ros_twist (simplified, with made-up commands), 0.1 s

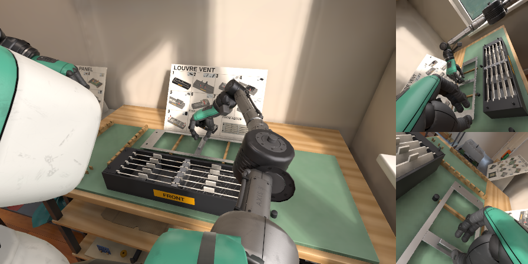R 684 -131 68, 1 7 -100, 15 99 7, 20, tips 15 30 124, 23 64 125, 6 65 125, -10 41 66, -21 39 60. L 517 201 268, 5 -20 -98, -26 94 -21, 11, tips 16 -34 124, 23 -60 125, 7 -60 125, -10 -40 66, -22 -39 60. Base. Camera 24 -216 499, 84 12 -52, 14 -99 -1

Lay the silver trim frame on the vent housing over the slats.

right_twist: {linear: {x: 0.003, y: -0.005, z: -0.063}, angular: {x: 0.00, y: 0.00, z: 0.00}}
right_gripper: {position: 0.020}
right_thumb: {thumb_x: 0.000, thumb_y: 0.000, thumb_z: 0.000}
right_index: {index_x: 0.000, index_y: 0.000, index_z: 0.000}
right_middle: {middle_x: 0.000, middle_y: 0.000, middle_z: 0.000}
right_ring: {ring_x: 0.000, ring_y: 0.000, ring_z: 0.000}
right_little: {little_x: 0.000, little_y: 0.000, little_z: 0.000}
left_twist: {linear: {x: 0.000, y: 0.000, z: 0.000}, angular: {x: 0.00, y: 0.00, z: 0.00}}
left_gripper: {position: 0.011}
left_thumb: {thumb_x: 0.000, thumb_y: 0.000, thumb_z: 0.000}
left_index: {index_x: 0.000, index_y: 0.000, index_z: 0.000}
left_middle: {middle_x: 0.000, middle_y: 0.000, middle_z: 0.000}
left_ring: {ring_x: 0.000, ring_y: 0.000, ring_z: 0.000}
left_little: {little_x: 0.000, little_y: 0.000, little_z: 0.000}
cmd_vel: {linear: {x: 0.000, y: 0.000}, angular: {z: 0.00}}
